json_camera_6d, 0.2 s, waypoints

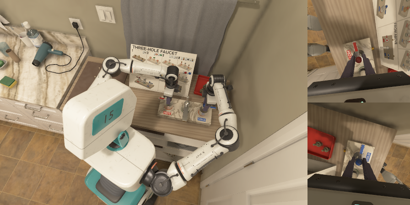R 310 24 1139, 1 50 86, -11 86 -50, 29. L 96 -15 1165, 1 51 86, 30 -82 48, 29. Base. Camera 1115, -1 -50 -86
{"right": {"position": [0.310, 0.024, 1.139], "rotation": [0.993, 0.093, -0.065, -0.114, 0.860, -0.498], "gripper": 0.029}, "left": {"position": [0.096, -0.015, 1.165], "rotation": [-0.953, -0.255, 0.161, 0.302, -0.824, 0.479], "gripper": 0.029}, "base": [0.000, 0.000, 0.000]}

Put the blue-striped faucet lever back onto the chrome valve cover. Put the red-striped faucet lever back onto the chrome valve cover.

{"right": {"position": [0.310, 0.029, 1.146], "rotation": [0.994, 0.093, -0.065, -0.113, 0.860, -0.498], "gripper": 0.000}, "left": {"position": [0.095, -0.011, 1.173], "rotation": [-0.953, -0.256, 0.160, 0.301, -0.824, 0.479], "gripper": 0.000}, "base": [0.000, 0.000, 0.000]}
